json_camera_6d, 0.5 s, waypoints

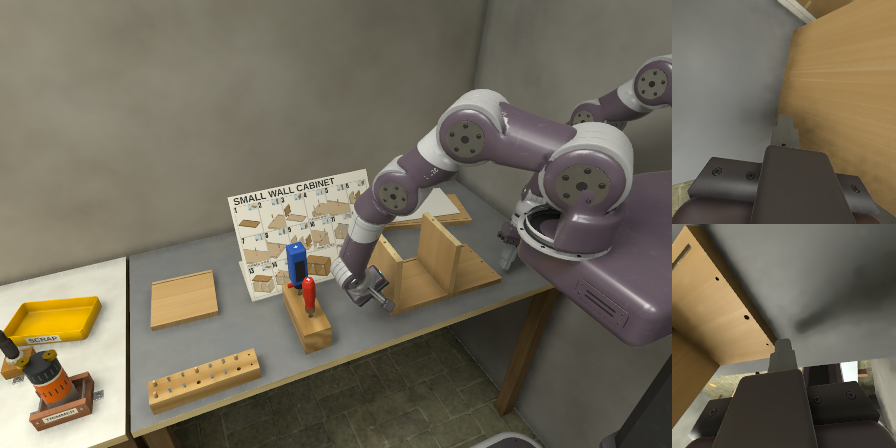R 503 119 1247, -24 90 36, 96 18 20, 0. L 113 189 1113, 39 38 84, 76 -65 -6, 0. Base. Camera 1659, -2 -82 -57
{"right": {"position": [0.503, 0.119, 1.247], "rotation": [-0.114, -0.398, 0.910, 0.964, 0.178, 0.199], "gripper": 0.000}, "left": {"position": [0.113, 0.189, 1.113], "rotation": [-0.525, -0.660, 0.537, 0.757, -0.650, -0.059], "gripper": 0.000}, "base": [0.000, 0.000, 0.000]}

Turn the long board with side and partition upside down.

{"right": {"position": [0.502, 0.125, 1.254], "rotation": [-0.113, -0.400, 0.909, 0.964, 0.179, 0.198], "gripper": 0.000}, "left": {"position": [0.116, 0.214, 1.134], "rotation": [-0.543, -0.643, 0.539, 0.736, -0.674, -0.063], "gripper": 0.000}, "base": [0.000, 0.000, 0.000]}
